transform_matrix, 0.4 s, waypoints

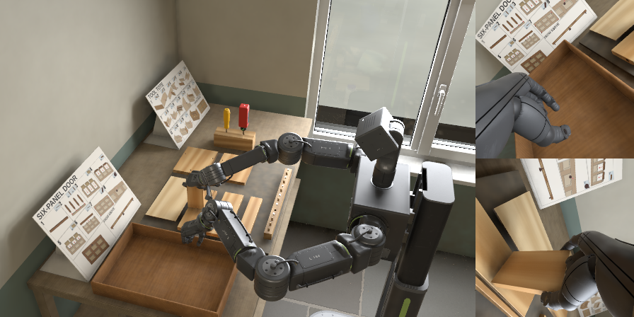R 703 -79 951, 1 -53 -85, 100 0 1, 35, tips 7 14 103, 11 85 100, 6 38 52, -8 36 47, -19 35 43. L 615 203 963, 0 0 -100, -100 0 0, 14, tips 13 -21 104, 13 -58 106, 5 -36 63, -9 -34 56, -18 -33 50. Base. Camera 164 1259 2134, 22 -78 -58, -96 -28 2
right matrix: 0.005 1.000 0.011 0.703 0.850 0.001 -0.527 -0.079 -0.527 0.012 -0.849 0.951; gripper: 0.035; thumb: 0.007 0.014 0.103; index: 0.011 0.085 0.100; middle: 0.006 0.038 0.052; ring: -0.008 0.036 0.047; little: -0.019 0.035 0.043
left matrix: -0.001 -1.000 -0.003 0.615 -1.000 0.001 0.004 0.203 -0.004 0.003 -1.000 0.963; gripper: 0.014; thumb: 0.013 -0.021 0.104; index: 0.013 -0.058 0.106; middle: 0.005 -0.036 0.063; ring: -0.009 -0.034 0.056; little: -0.018 -0.033 0.050
base: 0.000 0.000 0.000

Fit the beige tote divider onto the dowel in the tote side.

right matrix: -0.001 1.000 0.002 0.705 0.856 0.002 -0.518 -0.080 -0.518 0.002 -0.856 0.936; gripper: 0.021; thumb: 0.018 0.060 0.084; index: 0.020 0.021 0.082; middle: 0.005 0.038 0.052; ring: -0.008 0.037 0.047; little: -0.018 0.034 0.044
left matrix: -0.001 -1.000 -0.005 0.617 -1.000 0.001 0.005 0.203 -0.005 0.005 -1.000 0.962; gripper: 0.013; little: -0.018 -0.033 0.051
base: 0.001 0.000 0.000
